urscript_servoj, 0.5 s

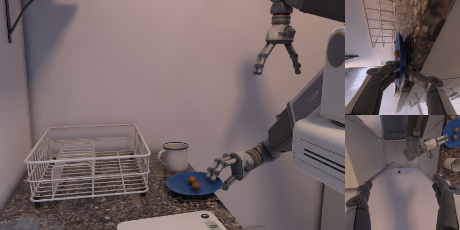R joints -24 108 183 0 -108 -66, 574 63 329, 0 0 -100, 0 100 0, 126, tips 0 -75 146, 12 74 147, -12 74 147. L joints -7 56 147 -64 -105 131, 437 335 17, -33 92 -21, 8 -19 -98, 0, tips 0 10 144, 12 -5 145, -12 -5 145. Torso joints 715. Camera -417 645 372, 96 -21 -18, -22 -98 0
servoj([-0.4190, 1.8904, 0.183, -0.0006, -1.8911, -1.1521]) # right
rq_move(0) # right
set_thumb([0.000, -0.075, 0.146]) # right
set_index([0.012, 0.074, 0.147]) # right
set_middle([-0.012, 0.074, 0.147]) # right
servoj([-0.1265, 0.9801, 0.147, -1.1211, -1.8286, 2.2804]) # left
rq_move(255) # left
set_thumb([0.000, 0.010, 0.144]) # left
set_index([0.012, -0.005, 0.145]) # left
set_middle([-0.012, -0.005, 0.145]) # left
set_torso([0.715])

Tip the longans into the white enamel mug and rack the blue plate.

servoj([-0.1381, 0.9228, 0.174, -1.2592, -1.9471, 2.2918]) # left
rq_move(254) # left
set_thumb([0.000, -0.010, 0.133]) # left
set_index([0.012, 0.010, 0.138]) # left
set_middle([-0.012, 0.011, 0.137]) # left
